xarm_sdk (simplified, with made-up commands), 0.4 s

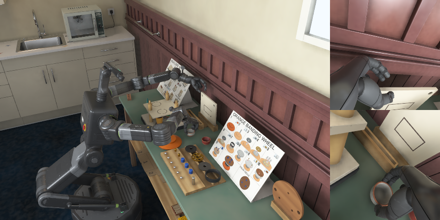R 607 -197 31, -1 0 -100, 95 30 -1, 52, tips 15 16 124, 24 85 126, 6 83 125, -10 40 65, -21 39 59. L 780 -34 227, 17 -81 -57, -99 -14 -9, 31, tips 15 -23 124, 24 -70 125, 6 -70 125, -10 -40 66, -21 -39 59. Base. Camera -83 -1590 1120, 30 81 -51, 93 -37 -4
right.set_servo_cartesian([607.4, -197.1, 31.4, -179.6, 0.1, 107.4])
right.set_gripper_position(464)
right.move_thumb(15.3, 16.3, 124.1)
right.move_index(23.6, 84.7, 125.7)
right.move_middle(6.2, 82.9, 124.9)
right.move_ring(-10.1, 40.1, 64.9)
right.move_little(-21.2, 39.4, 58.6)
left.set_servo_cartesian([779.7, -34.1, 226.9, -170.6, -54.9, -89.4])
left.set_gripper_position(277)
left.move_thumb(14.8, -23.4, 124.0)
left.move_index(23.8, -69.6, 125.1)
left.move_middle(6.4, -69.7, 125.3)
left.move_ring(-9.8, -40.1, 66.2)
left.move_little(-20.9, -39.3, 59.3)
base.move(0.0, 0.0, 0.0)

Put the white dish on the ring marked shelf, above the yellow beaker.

right.set_servo_cartesian([607.9, -197.3, 28.0, -179.7, 0.1, 107.5])
right.set_gripper_position(424)
right.move_thumb(15.1, 19.9, 124.3)
right.move_index(23.6, 79.9, 125.7)
right.move_middle(6.2, 78.5, 125.2)
right.move_ring(-9.3, 40.1, 65.9)
right.move_little(-21.0, 38.4, 59.6)
left.set_servo_cartesian([779.5, -34.1, 227.2, -170.6, -54.9, -89.4])
left.set_gripper_position(278)
left.move_thumb(14.9, -23.3, 124.0)
left.move_middle(6.4, -69.8, 125.3)
left.move_ring(-9.9, -40.1, 66.2)
left.move_little(-20.6, -39.3, 59.4)
base.move(0.0, -0.1, 0.0)
